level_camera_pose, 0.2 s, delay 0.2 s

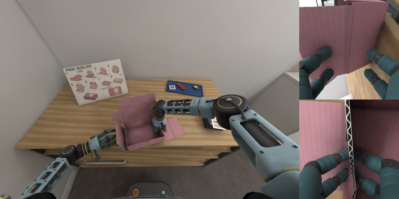R 62 673 335, 1 100 -6, -94 -1 -33, 0, tips 19 -3 128, 19 9 128, -19 6 127, -19 -7 127. L -207 611 254, 84 20 50, -17 98 -10, 51, tips 19 33 131, 19 -34 131, -19 -34 131, -19 33 132. Base. Head 0 48. Camera 1488, 0 74 67, 100 0 0
R515668334501600494406499467000t500500500i500500500m500500500r500500500 L448653314584520550483598490051t500500500i500500500m500500500r500500500 B500500500 E500500

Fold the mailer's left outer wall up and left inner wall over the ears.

R516670333501600493406499467000t500519488i500470479m500470478r500531477 L455653319582549528454587484050i500501500m500499500
